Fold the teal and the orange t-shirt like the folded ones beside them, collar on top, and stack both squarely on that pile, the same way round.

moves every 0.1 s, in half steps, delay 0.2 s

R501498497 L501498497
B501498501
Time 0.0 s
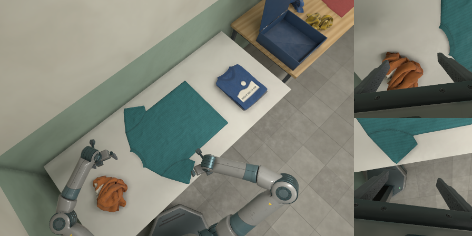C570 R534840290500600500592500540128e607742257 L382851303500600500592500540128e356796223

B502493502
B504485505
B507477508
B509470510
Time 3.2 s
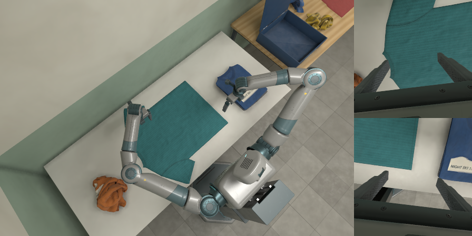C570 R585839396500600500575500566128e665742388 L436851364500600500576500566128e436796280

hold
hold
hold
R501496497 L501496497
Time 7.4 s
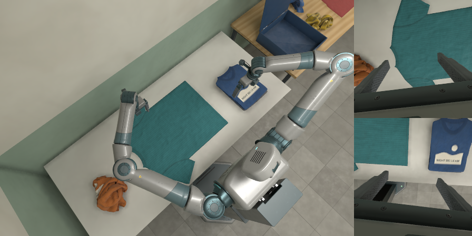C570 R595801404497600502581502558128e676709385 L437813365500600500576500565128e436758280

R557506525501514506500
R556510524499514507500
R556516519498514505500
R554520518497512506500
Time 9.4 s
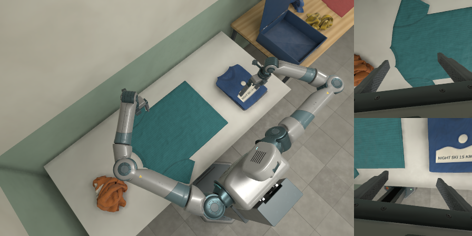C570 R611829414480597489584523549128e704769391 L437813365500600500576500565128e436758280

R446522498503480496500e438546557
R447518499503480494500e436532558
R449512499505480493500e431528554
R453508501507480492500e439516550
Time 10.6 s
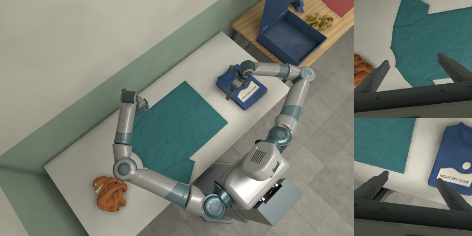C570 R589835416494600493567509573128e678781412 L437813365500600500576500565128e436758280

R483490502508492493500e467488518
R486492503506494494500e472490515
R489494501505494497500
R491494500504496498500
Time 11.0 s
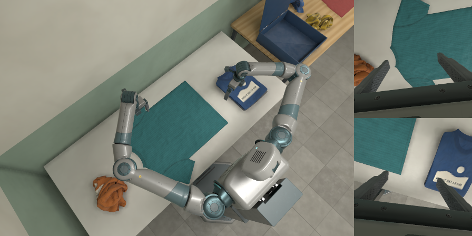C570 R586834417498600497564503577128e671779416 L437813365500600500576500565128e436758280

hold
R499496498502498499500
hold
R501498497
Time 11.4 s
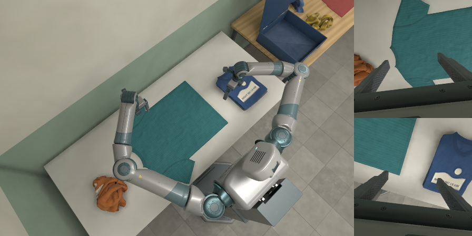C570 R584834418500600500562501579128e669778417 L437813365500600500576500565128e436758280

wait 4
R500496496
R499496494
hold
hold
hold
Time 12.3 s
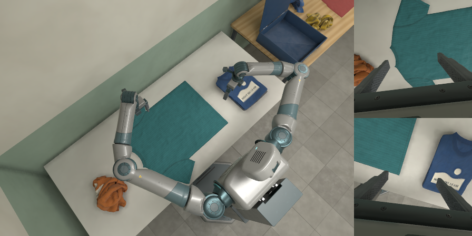C570 R584834418500600500561500579128e669778417 L437813365500600500576500565128e436758280

hold
R502498495 L503502494500502500500
R502500495500498500496 L507506492500504500496
R501504493500494500500 L513516486500506500500
R500506491500490500495 L517524481500510500495
R499510487500486500500 L524536473500514500500
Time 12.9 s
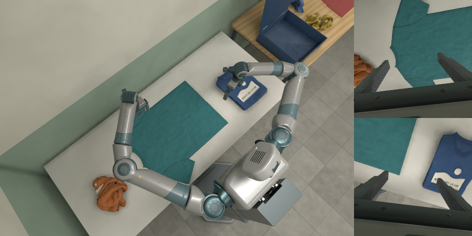C570 R584834417500600500561500579128e669778417 L437814364500600500576500565128e436759280

R500514484500484500493 L532544466500520500494
R501518481500480500500 L540556460502524499500
R500524479500476500491 L546564452502530499491
R501530477502470499500 L554574445500534500500e483538461
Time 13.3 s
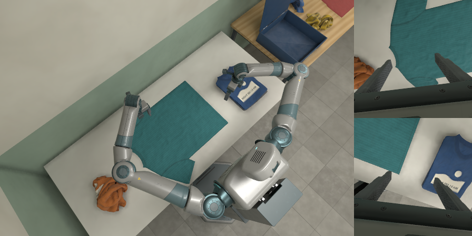C570 R584835416500600500556500583112e669778417 L441819361500600499581501559114e434762277

R501534472502466499491 L560584439499538498492e484538459
R500538470500464500500 L564588435499540498500e486544462
R500542470500464500490 L567590431499542498491e487546459
R501544470500462500500e498514501 L569588430499544498500e487550464
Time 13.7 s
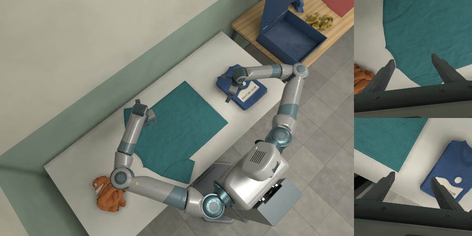C570 R584840413500600500542500591094e669780417 L449831353499600500590501544097e431767270

R502546471500462500491e498506501 L569588430499544498492e491550466
R502546471500462500500e496514500 L569584430499544498500
R502550471500462500490e496522500 L569584430499544498491
R501552470500462500500e494524501 L569582430500544500500
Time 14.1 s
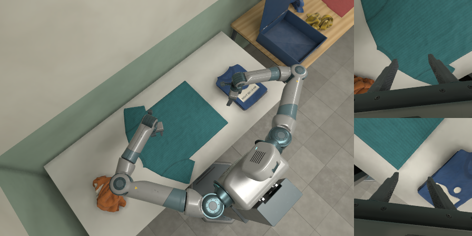C570 R584847408500600500522500598075e669782417 L460846343500600500598501521080e429775263

R500552470500462500491 L567580431502544499492
R500554470500462500500 L566576429502542499500
R501554470500462500490 L566574429499542498491
R501554470501462502500 L566572429499544498500
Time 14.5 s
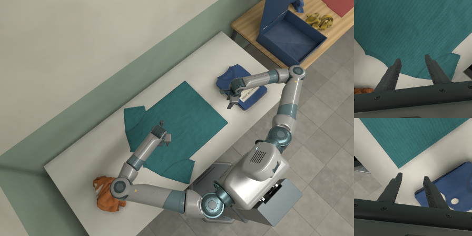C570 R585856404500600500501500600056e668786417 L471859332499600500600501496063e429782259

R502556471500462500491 L566572429499544498492
R502558471500462500500 L566570429499544498500
R502558471500464500500 L564568430500542500500
R502560471500464500500 L564564430500540500500e507546496
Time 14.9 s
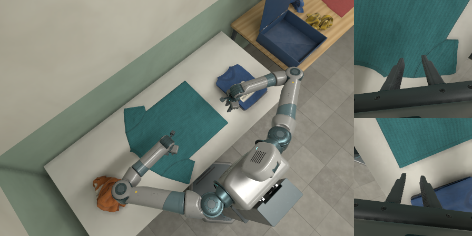C570 R585865399500600500479500598037e667790417 L481872321500600500596500472046e429790256

R502560471501466502500 L566560429500536500500e506542499
R503564469500468500500 L568556428499534498500
R503566469500470500500 L568554428499532498500
R504568470500470500500 L564552430500530500500
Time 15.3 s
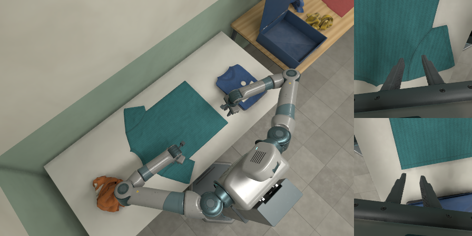C570 R585875395501600500460500592037e666794417 L492883310500600500587500451046e430798255

R503570473500470500500 L559550433500530500500
R501566477501472502500 L554546440502528499500
R501562481501476502500e486526499 L544542448500524500500
R501556486501482502500 L536538457500518500500
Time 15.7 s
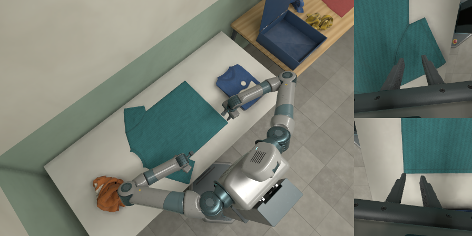C570 R586887391501600500445500583037e664800416 L502892299500600500577500436046e432807255

R501550490500488500500 L527534467500512500500
R501542493500492500500 L522528474499508498500
R500534496 L517522481
R500524496500496500500 L513516486500504500500
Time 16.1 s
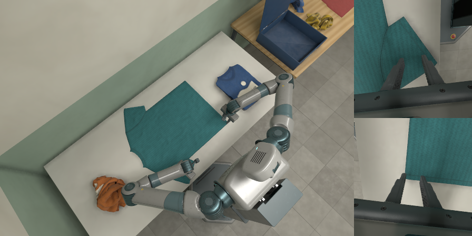C570 R586897388500600500435500576037e662804416 L509898292500600500569500428046e435814255

R501516497 L509512491
hold
hold
R501500497
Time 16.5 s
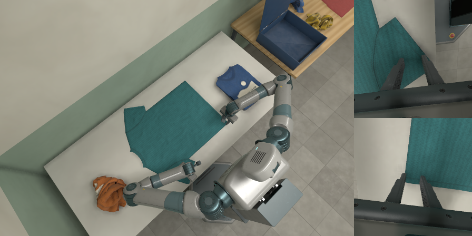C570 R586901388500600500433500575037e661807416 L511902290500600500567500426046e436817255

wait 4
L500498496
hold
hold
L501498497
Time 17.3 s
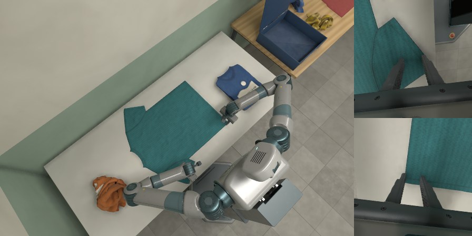C570 R586902388500600500433500574037e661807416 L511902289500600500567500426046e436818254

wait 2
R499500498 L500502500
R498506501 L498506501
R498510501 L498510501
R498514501 L498514501
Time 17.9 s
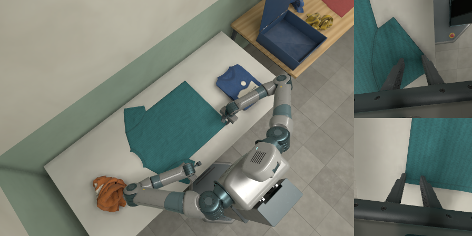C570 R586902388500600500433500574037e661807416 L511902289500600500567500426046e436818254

R498512501 L498512501
R497510499 L500510500
R499506498 L499508498
R501506497 L499506498
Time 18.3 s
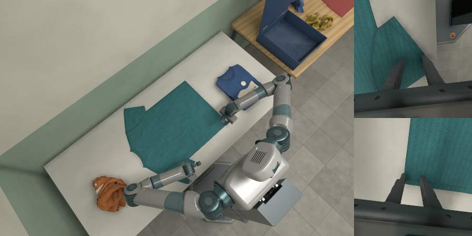C570 R585904388500600500433500574037e660808415 L511904290500600500567500426046e437819254

R502504499 L499506498
R502504499 L501506497
hold
L499504498
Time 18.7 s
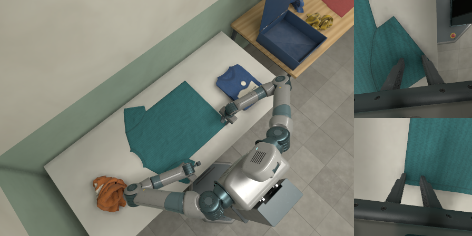C570 R585905388500600500433500574037e660809415 L511905290500600500567500426046e437819254

hold
L499502498
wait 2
R502502499500500500493 L499502498500500500490
R500502500 L498504501500500500490
R498502501500500500497 L496504502
R498502501 L496502505500500500497
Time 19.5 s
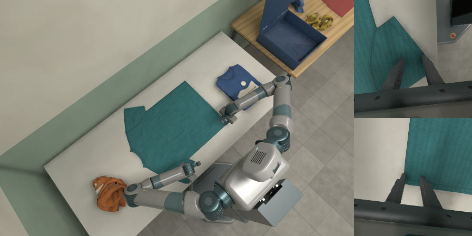C570 R585905388500600500433500574037e660809415 L511905290500600500567500426046e437819253

R498502501499500498496 L494502506500500500490
R496504502 L494504506
R496502502500500500497 L494504506500500500497
R497502504 L494502506
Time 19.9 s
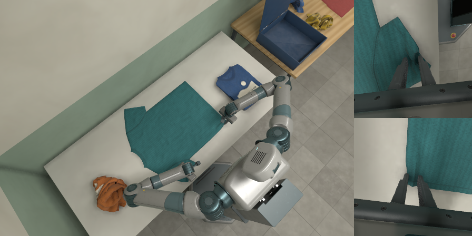C570 R585905389500600501433499574024e659809415 L510905290500600500567500425026e436818254

R497502504500500500496 L494502506500500500494
R497504504 L494504506
R497504504499500498496 L494504506500500500495
R497502504 L494504506
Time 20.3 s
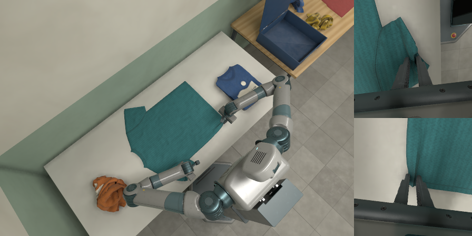C570 R584905390500600501433499574017e659809416 L509905291500600499567499425017e436818254

R497502504500500500494 L494504506501498502494
R495504507500500500494 L492504507501498502494
R495504507 L492504507
hold
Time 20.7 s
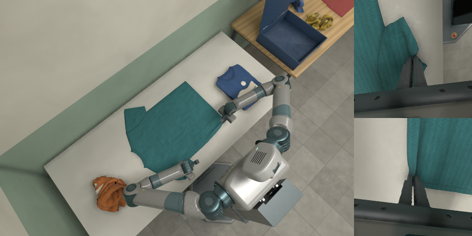C570 R583905390500600500433500574006e658809416 L508905292500600499567499425004e436817254

R498502501
R500502500
hold
hold
